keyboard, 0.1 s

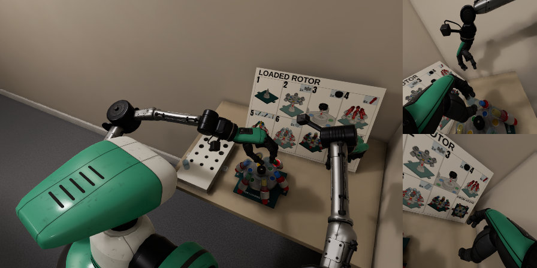R 321 660 463, 0 100 0, 76 0 65, 59, tips 15 10 124, 24 83 126, 6 84 125, -10 40 66, -21 39 59. L 121 681 493, 39 88 -26, -91 40 -2, 17, tips 15 -31 124, 24 -62 125, 6 -63 125, -10 -42 56, -22 -42 51. Base. Camera 806, -9 73 67, 99 12 0

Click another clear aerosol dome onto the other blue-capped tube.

L> d3 f4 s2 x15
